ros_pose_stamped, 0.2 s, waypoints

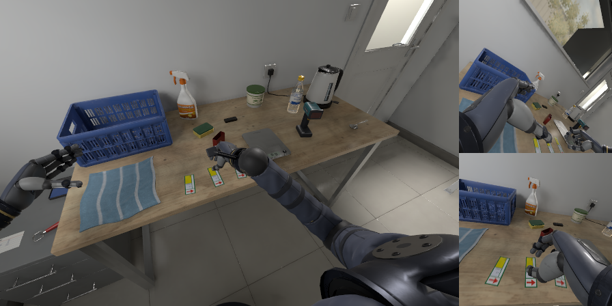R 550 -149 125, 32 39 -86, 92 -32 20, 26, tips 15 27 125, 24 67 125, 6 67 125, -10 40 66, -21 39 59. L 563 215 251, 12 -99 -10, -97 -10 -21, 96, tips 15 12 123, 21 -106 124, 4 -106 125, -13 -107 122, -28 -104 102. Camera 126 -32 591, 67 -28 -69, -38 -92 0
right_pose: {position: {x: 0.5503, y: -0.1489, z: 0.1253}, orientation: {x: -0.773, y: -0.578, z: -0.254, w: 0.061}}
right_gripper: {position: 0.0256}
right_thumb: {thumb_x: 0.0148, thumb_y: 0.0266, thumb_z: 0.1247}
right_index: {index_x: 0.0236, index_y: 0.0669, index_z: 0.1254}
right_middle: {middle_x: 0.0060, middle_y: 0.0674, middle_z: 0.1254}
right_ring: {ring_x: -0.0100, ring_y: 0.0404, ring_z: 0.0664}
right_little: {little_x: -0.0211, little_y: 0.0387, little_z: 0.0592}
left_pose: {position: {x: 0.5631, y: 0.2153, z: 0.2513}, orientation: {x: 0.501, y: -0.548, z: 0.544, w: 0.390}}
left_gripper: {position: 0.0960}
left_thumb: {thumb_x: 0.0150, thumb_y: 0.0119, thumb_z: 0.1231}
left_index: {index_x: 0.0211, index_y: -0.1056, index_z: 0.1242}
left_middle: {middle_x: 0.0040, middle_y: -0.1062, middle_z: 0.1253}
left_ring: {ring_x: -0.0126, ring_y: -0.1069, ring_z: 0.1215}
left_little: {little_x: -0.0281, little_y: -0.1044, little_z: 0.1022}

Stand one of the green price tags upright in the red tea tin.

right_pose: {position: {x: 0.5798, y: -0.0963, z: 0.1004}, orientation: {x: -0.740, y: -0.638, z: -0.205, w: -0.056}}
right_gripper: {position: 0.0264}
right_thumb: {thumb_x: 0.0149, thumb_y: 0.0266, thumb_z: 0.1247}
right_index: {index_x: 0.0236, index_y: 0.0661, index_z: 0.1249}
right_middle: {middle_x: 0.0059, middle_y: 0.0676, middle_z: 0.1255}
right_ring: {ring_x: -0.0101, ring_y: 0.0406, ring_z: 0.0664}
right_little: {little_x: -0.0208, little_y: 0.0387, little_z: 0.0592}
left_pose: {position: {x: 0.5631, y: 0.2153, z: 0.2512}, orientation: {x: 0.501, y: -0.548, z: 0.544, w: 0.390}}
